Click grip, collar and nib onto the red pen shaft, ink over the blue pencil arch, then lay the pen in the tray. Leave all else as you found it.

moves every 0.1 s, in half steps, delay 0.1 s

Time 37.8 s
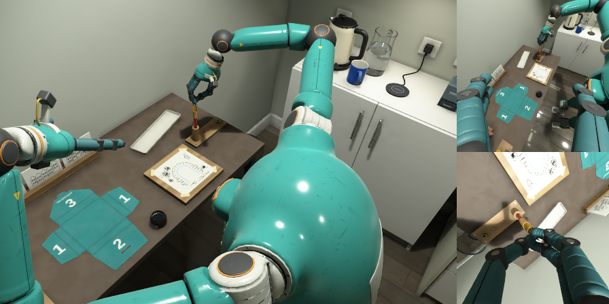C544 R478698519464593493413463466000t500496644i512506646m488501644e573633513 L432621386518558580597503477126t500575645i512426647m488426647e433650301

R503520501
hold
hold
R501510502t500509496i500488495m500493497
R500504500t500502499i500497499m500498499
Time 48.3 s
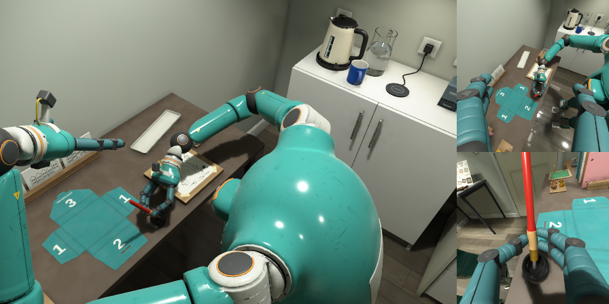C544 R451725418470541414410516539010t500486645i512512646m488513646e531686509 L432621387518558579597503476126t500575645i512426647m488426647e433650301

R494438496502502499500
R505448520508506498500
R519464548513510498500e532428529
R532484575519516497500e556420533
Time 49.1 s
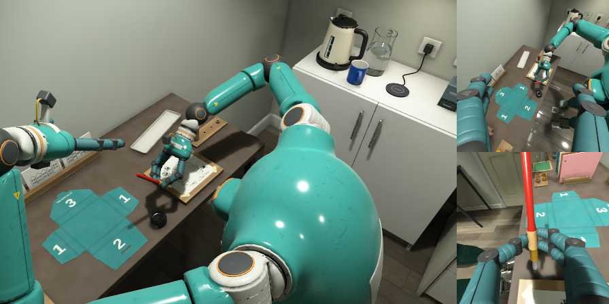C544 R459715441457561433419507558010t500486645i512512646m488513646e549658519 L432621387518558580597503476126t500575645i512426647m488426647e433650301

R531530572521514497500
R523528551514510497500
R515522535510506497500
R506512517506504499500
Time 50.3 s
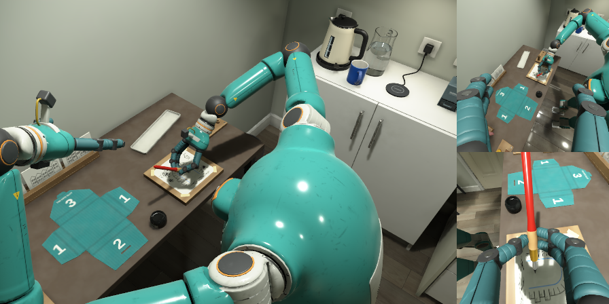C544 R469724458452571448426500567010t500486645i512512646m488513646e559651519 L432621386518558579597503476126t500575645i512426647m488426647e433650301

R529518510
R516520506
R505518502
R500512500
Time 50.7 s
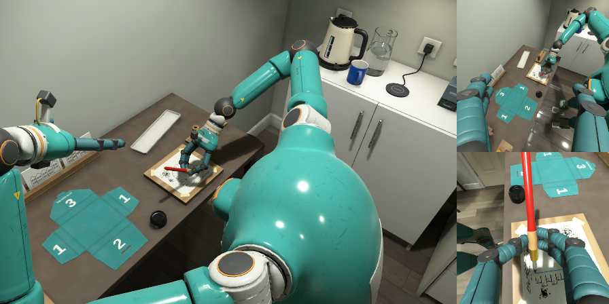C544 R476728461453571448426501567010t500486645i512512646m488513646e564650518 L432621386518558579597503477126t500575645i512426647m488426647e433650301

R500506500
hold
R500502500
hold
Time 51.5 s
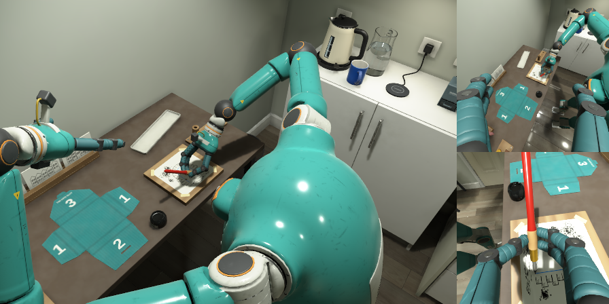C544 R476729461453572448426501567010t500486645i512512646m488513646e563651518 L432621386518558579597503477126t500575645i512426647m488426647e433650301

R491500504
R491500504
R490500507
R487500511
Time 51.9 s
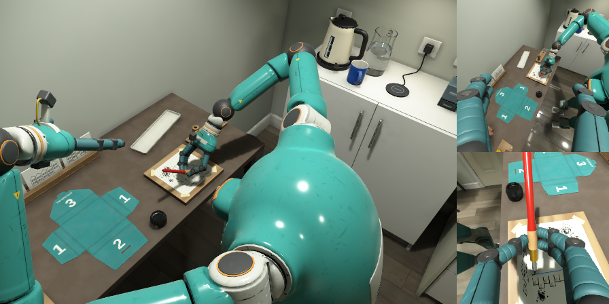C544 R474729462453571448426501567010t500486645i512512646m488513646e562652518 L432621387518558579597503477126t500575645i512426647m488426647e433650301

R487500511i500481491m500485494
R488500508
R488500508501500502500
R489500510e491498500
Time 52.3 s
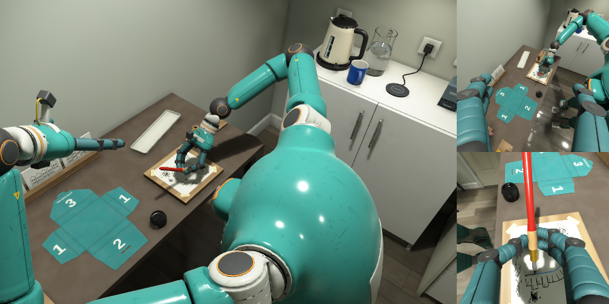C544 R471729464453571448426501567010t500486645i512512646m488513646e561652519 L432621387518558579597503477126t500575645i512426647m488426647e433650301

R487500511
R487500511
R488500508
R489500510
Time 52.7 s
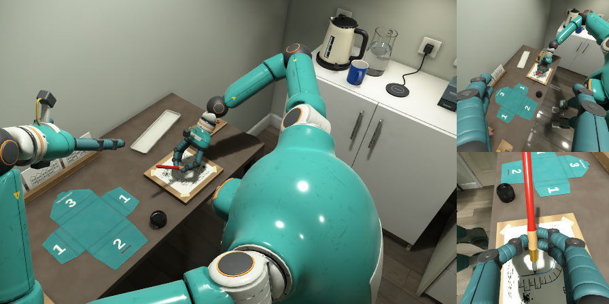C544 R468729466453571448426500567010t500486645i512512646m488513646e559653519 L432621386518558579597503477126t500575645i512426647m488426647e433650301

R487500511
R488500508
R488500508
R487500509
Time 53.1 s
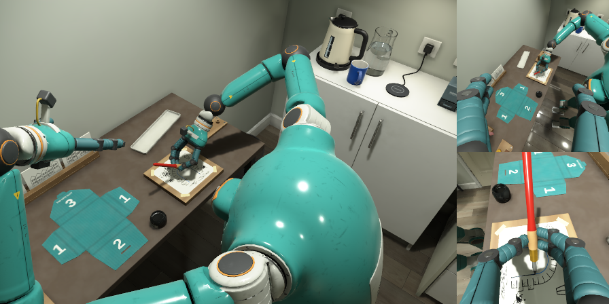C544 R466729468453571448426500567010t500486645i512512646m488513646e558654519 L432621386518558579597503477126t500575645i512426647m488426647e433650301

R487500509
R485500505
R486500503
R486502503
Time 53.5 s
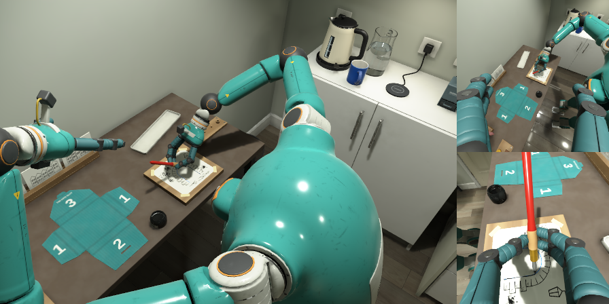C544 R463729469453571448426500567010t500486645i512512646m488513646e557655519 L432621387518558579597503477126t500575645i512426647m488426647e433650301

R485502501
R485500496
R486500494
R486500494
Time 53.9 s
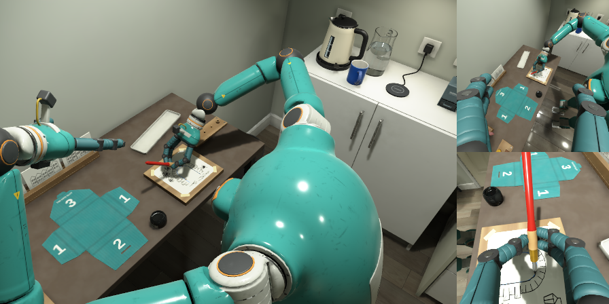C544 R459729469453571448426500567010t500486645i512512646m488513646e553658519 L432621387518558579597503477126t500575645i512426647m488426647e433650301

R488500493
R488500490
R489500487
R489500487
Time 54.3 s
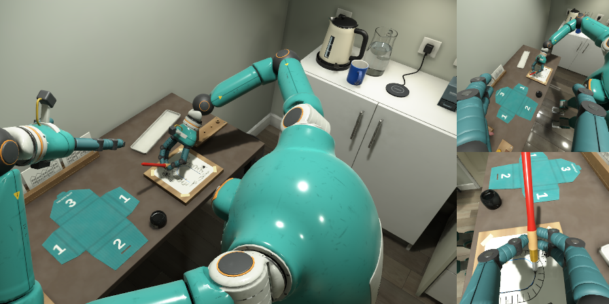C544 R457729468453571448426500567010t500486645i512512646m488513646e551658519 L432621387518558579597503477126t500575645i512426647m488426647e433650301

R493500486
R495500485
R497500484
R497500486
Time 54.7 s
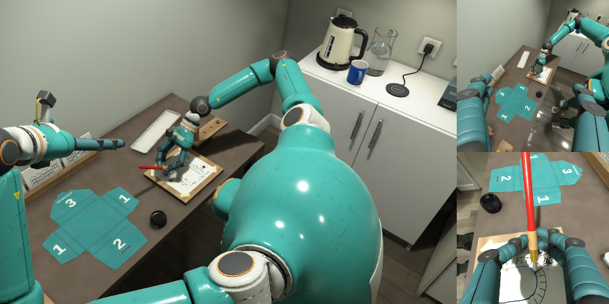C544 R455729464453572448426500567010t500486645i512512646m488513646e548659519 L432621387518558579597503477126t500575645i512426647m488426647e433650301

R499500485
R501500484
R504500485
R506500486
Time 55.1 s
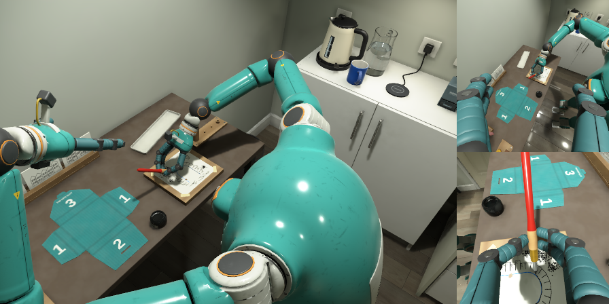C544 R455729461453572449426500567010t500486645i512512646m488513646e547659519 L432621387518558579597503477126t500575645i512426647m488426647e433650301

R507500488
R509500487498500501500
R510500488
R512500492
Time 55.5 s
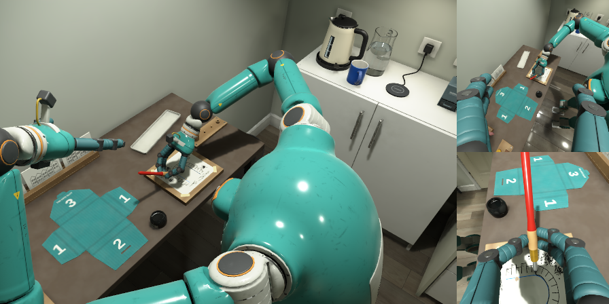C544 R457729458453571448426500567010t500486645i512512646m488513646e548659519 L432621386518558579597503477126t500575645i512426647m488426647e433650301

R513500491
R513500491
R513500491
R511500490
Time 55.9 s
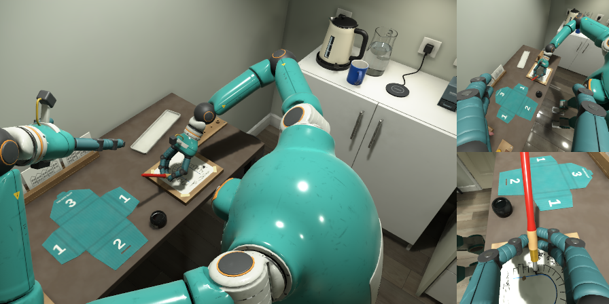C544 R459729456453571448426500567010t500486645i512512646m488513646e549658519 L432621386518558579597503477126t500575645i512426647m488426647e433650301

R511500490e500490500
R513500489
R511500490
R512500492
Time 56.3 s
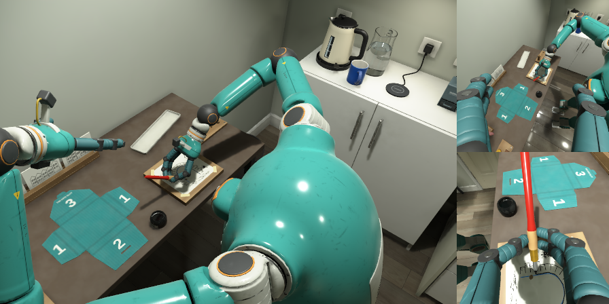C544 R462729454453571448426500567010t500486645i512512646m488513646e550656519 L432621386518558579597503477126t500575645i512426647m488426647e433650301

R513500491
R513502491
R513502489
R511500490
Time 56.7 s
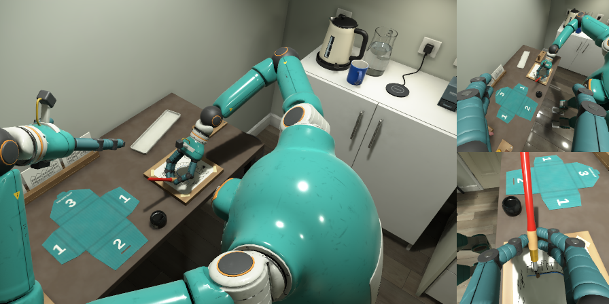C544 R465729452452571448426500568010t500486645i512512646m488513646e551656519 L432621387518558579597503477126t500575645i512426647m488426647e433650301

R509500491
R510500493
R506500495
R505500496
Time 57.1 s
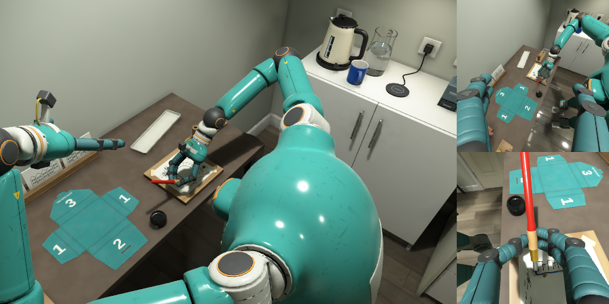C544 R467729450452571448426500568010t500486645i512512646m488513646e552656519 L432621386518558579597503476126t500575645i512426647m488426647e433650301

R504496498
R504490503
R500480504
R494472510
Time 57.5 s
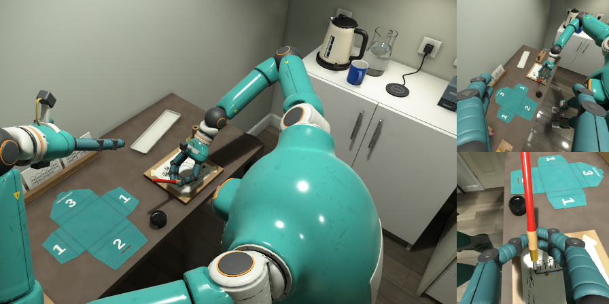C544 R468728450452571448426500568010t500486645i512512646m488513646e553654519 L432621387518558579597503476126t500575645i512426647m488426647e433650301

R485474525
R479482539
R479486539
R484490530
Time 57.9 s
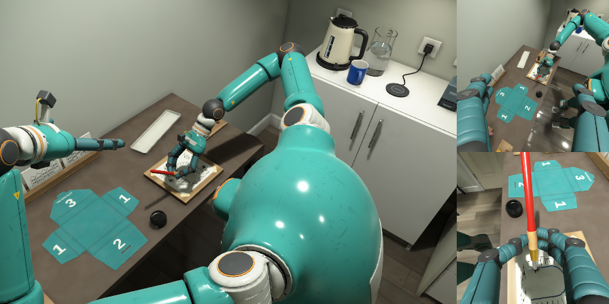C544 R465723455453571448426500568010t500486645i512512646m488513646e554652519 L432621386518558580597503476126t500575645i512426647m488426647e433650301

R492496515
hold
hold
R495500518506498499500
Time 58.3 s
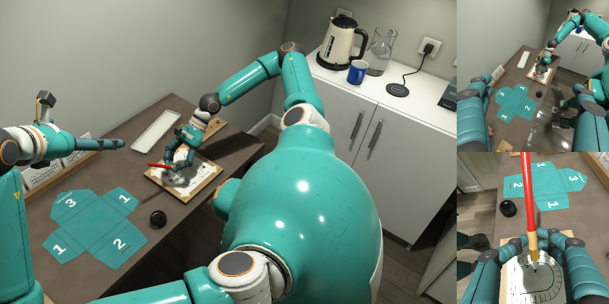C544 R463722459453571448426500567010t500486645i512512646m488513646e554652519 L432621386518558579597503477126t500575645i512426647m488426647e433650301

R488498539513498496500
R478496560522498494500
R473496576529496495500
R470494593534494492500
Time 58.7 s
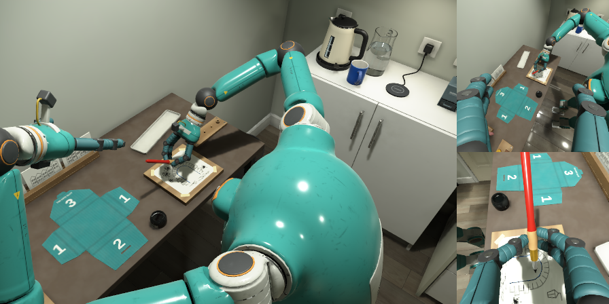C544 R460722470456578456425494566010t500486645i512512646m488513646e552650519 L432621386518558579597503477126t500575645i512426647m488426647e433650301

R467494605538494490500e472488498
R464498609539494492500e465492497
R466506608539494492500
R467514605539494492500
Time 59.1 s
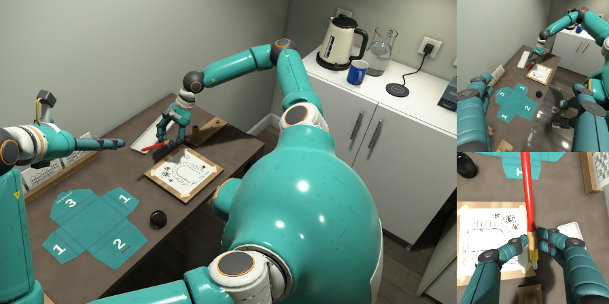C544 R452721493463590478421481558010t500486645i512512646m488513646e545649518 L432621386518558579597503477126t500575645i512426647m488426647e433650301

R465520606540494491500
R467534601539494492500 L500500500
R469544595537494493500
R472546585533496495500
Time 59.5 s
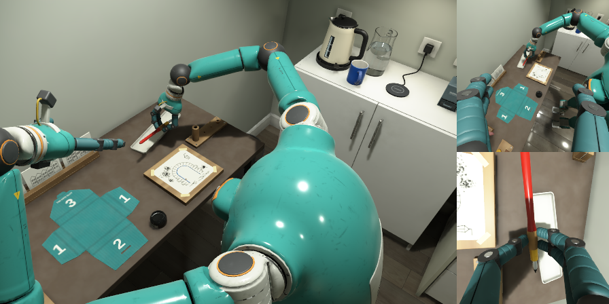C544 R445728517469595503416471547010t500486645i512512646m488513646e535654517 L432621387518558579597503477126t500575645i512426647m488426647e433650301

R477542571527496496500
R482534554521496497500
R489524537514498497500
R495512518
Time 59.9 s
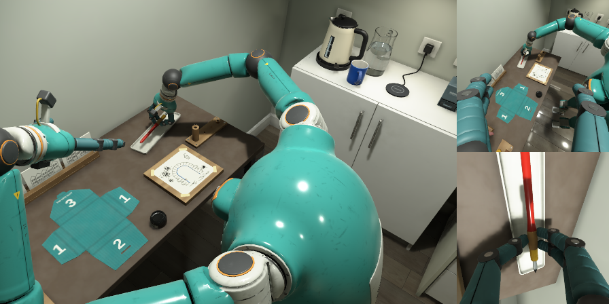C544 R441735530472594518414467539010t500486645i512512646m488513646e530658515 L432621387518558579597503477126t500575645i512426647m488426647e433650301

R498504505503500501500
hold
hold
hold
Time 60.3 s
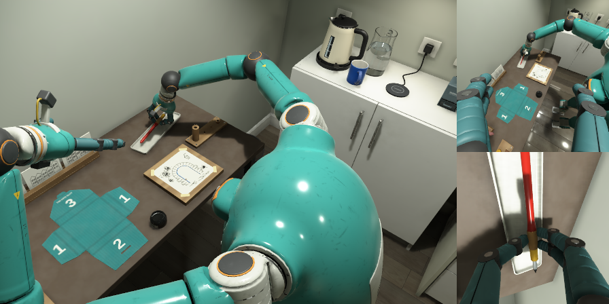C544 R440737533472594521414466538010t500486645i512512646m488513646e528659515 L432621387518558579597503477126t500575645i512426647m488426647e433650301

R502504499
R504508500498500501500
R506510499
R504508500498502501500
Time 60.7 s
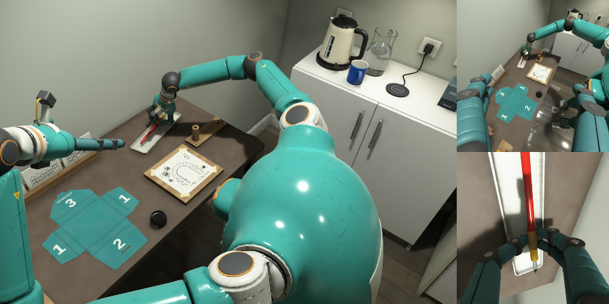C544 R441738533472594521414466538010t500486645i512512646m488513646e529659515 L432621387518558579597503477126t500575645i512426647m488426647e433650301

R502510499
R500510500
R500510500
R500508500
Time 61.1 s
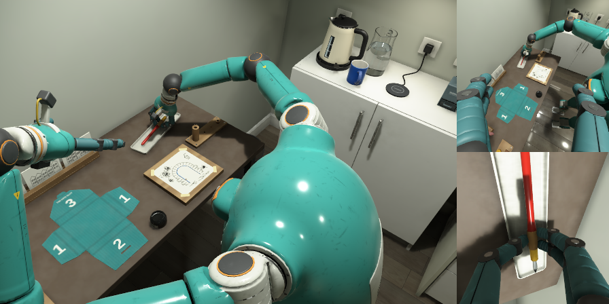C544 R441740533472594520415466539010t500486645i512512646m488513646e529660515 L432621387518558579597503477126t500575645i512426647m488426647e433650301

R500508500
R501508502
R501506502
R500500500
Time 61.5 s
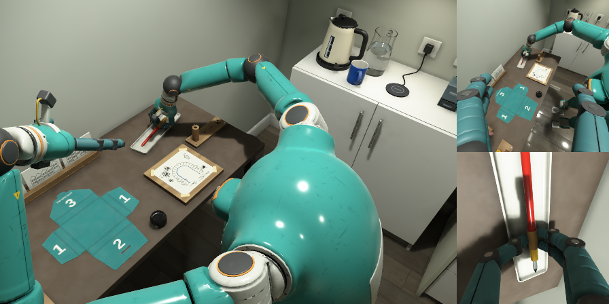C544 R441741533471594520415466539009t500486644i512512646m488513646e529661515 L432621386518558580597503477126t500575645i512426647m488426647e433650301

hold
hold
hold
hold
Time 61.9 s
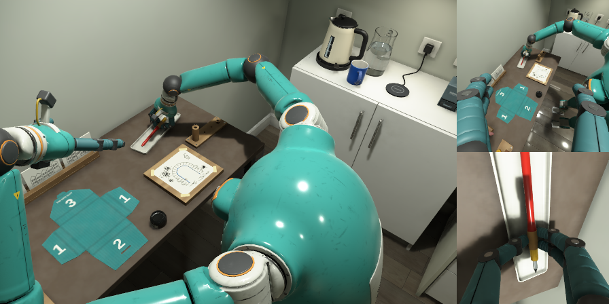C544 R441741533472594520414466539009t500486644i512512646m488513646e529661515 L432621387518558579597503476126t500575645i512426647m488426647e433650301

hold
R500498500t500513494i500488495m500490496
Rt500502499i500498499m500498499
R500496500t500499500i500501500m500501500
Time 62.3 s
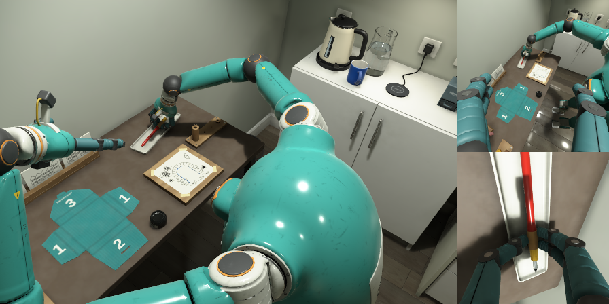C544 R441741533472594520414466539010t500486645i512513646m488513646e529661515 L432621387518558579597503476126t500575645i512426647m488426647e433650301

R500492500t500498500i500502500m500503500
R500484500t500497500i500503500m500504500
R502474499t500494500i500507500m500506500
R505456496t500493500i500508500m500506500
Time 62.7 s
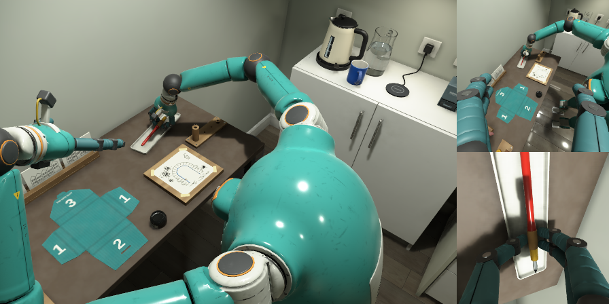C544 R441739533472594520415466539016t500483645i512515647m488516646e529660515 L432621387518558579597503476126t500575645i512426647m488426647e433650301

R511440490502500504500m500505500
R529426477504500509500
R545422465503498512500
R549424463504498513500
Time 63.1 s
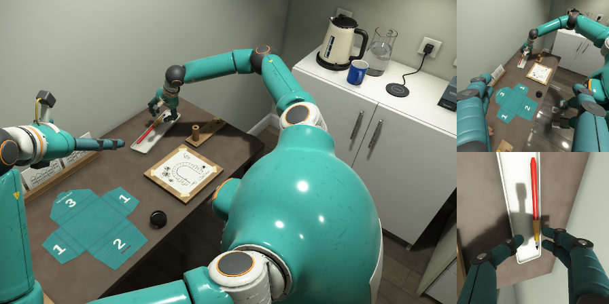C544 R446725529467592522416461538029t500476645i512523647m488522646e540650518 L432621387518558579597503476126t500575645i512426647m488426647e433650301

R543434465505498511500
R533452473504500509500
R522466481503500505500
R513484489
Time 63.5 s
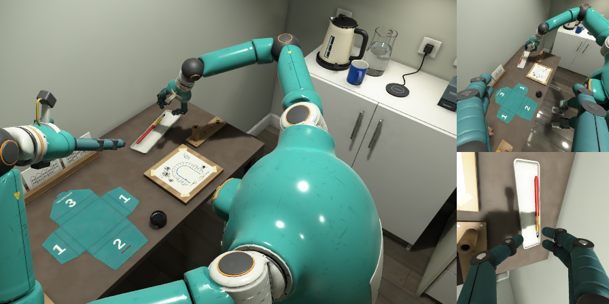C544 R454711523460588526420452536030t500476645i512523647m488523646e551643518 L432621386518558580597503476126t500575645i512426647m488426647e433651301

hold
hold
R498500501
hold
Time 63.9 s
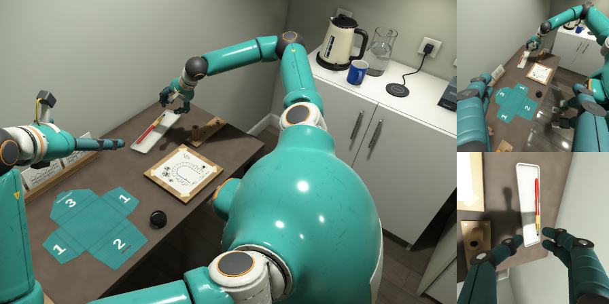C544 R455710522459588526420452536030t500476645i512523647m488523646e552642518 L432621387518558579597503476126t500575645i512426647m488426647e433650301

hold
hold
hold
hold
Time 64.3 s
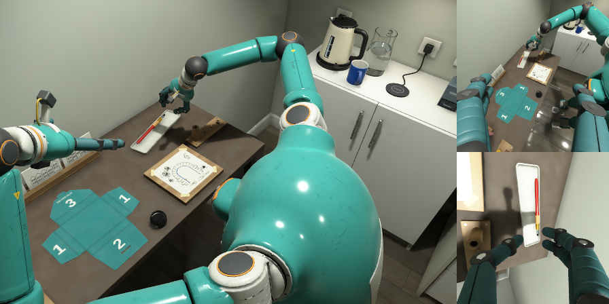C544 R455710522460588526419453536030t500476645i512523647m488523646e552642518 L432621387518558579597503476126t500575645i512426647m488426647e433650301

hold
hold
hold
hold
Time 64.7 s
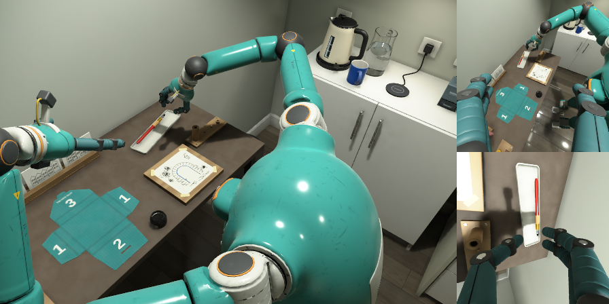C544 R455710522460588525419453536030t500476645i512523647m488523646e552642518 L432621387518558579597503477126t500575645i512426647m488426647e433650301

hold
hold
hold
hold
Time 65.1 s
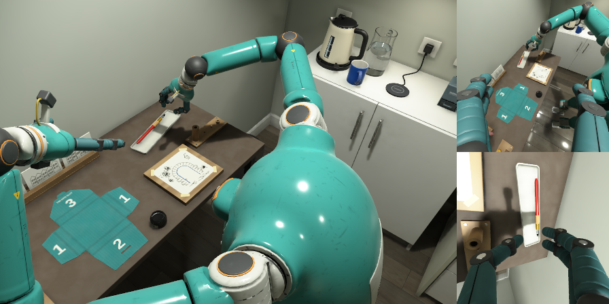C544 R455710522460588525419453536030t500476645i512523647m488523646e552642518 L432621387518558579597503477126t500575645i512426647m488426647e433650301

hold
hold
hold
hold
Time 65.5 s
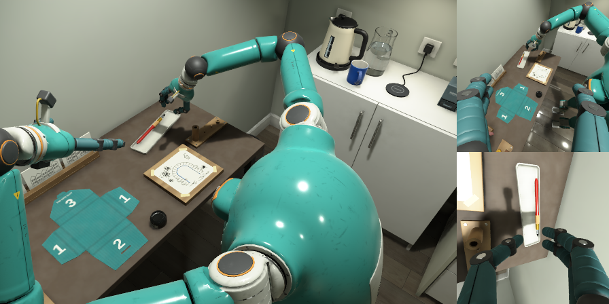C544 R455710522460588525419453536030t500476645i512523647m488523646e552642518 L432621387518558579597503477126t500575645i512426647m488426647e433650301

done
